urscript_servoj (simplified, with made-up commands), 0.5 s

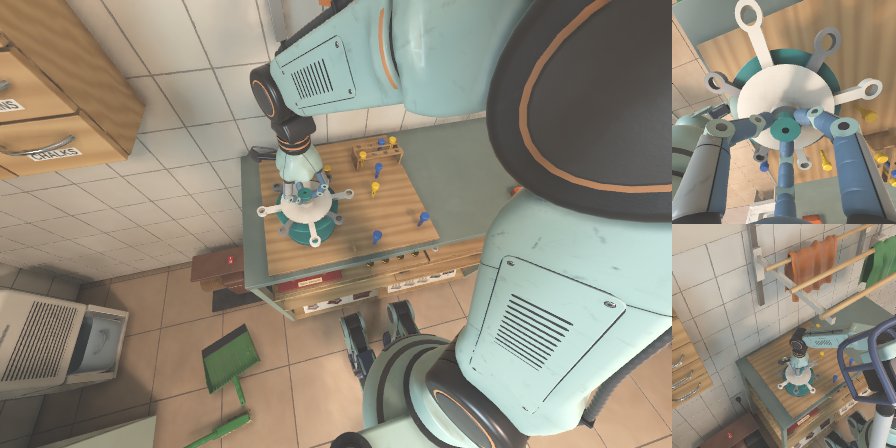R joints -26 7 102 -6 59 77, 398 184 158, 0 0 -100, 66 -75 0, 28, tips 0 -22 146, 22 9 146, -16 13 146. Torso joints 124. Base. Camera 53 194 596, 48 -12 -87, -25 -97 0
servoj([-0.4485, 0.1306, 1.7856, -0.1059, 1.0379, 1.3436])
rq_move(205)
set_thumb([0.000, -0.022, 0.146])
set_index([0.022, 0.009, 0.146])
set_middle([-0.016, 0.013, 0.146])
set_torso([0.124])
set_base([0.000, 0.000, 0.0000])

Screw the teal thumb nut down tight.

servoj([-0.4446, 0.1312, 1.7815, -0.1031, 1.0365, 1.5548])
rq_move(232)
set_thumb([0.000, -0.002, 0.136])
set_index([-0.010, 0.002, 0.129])
set_middle([0.004, -0.007, 0.131])
set_base([0.000, 0.000, -0.0001])
